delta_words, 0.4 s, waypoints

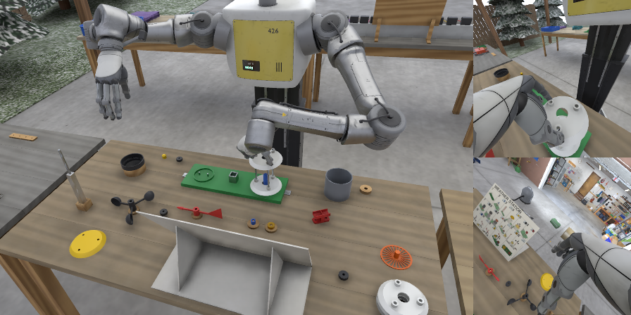R -360 434 883, 0 100 0, -7 0 -100, 104, tips 9 -10 133, 25 112 135, 6 113 135, -11 113 131. L 36 683 929, 35 89 30, 68 -3 -73, 48, tips 12 -8 134, 16 -96 135, 7 -48 68, -11 -46 61. Base. Camera 847, -4 59 81, 100 7 0

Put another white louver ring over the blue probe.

R right 1t500500500i500500500m500500500r500500500 L left 1 down 16 tipaway 0 close 15t500492500i500509500m500500500r500500500 B500500500
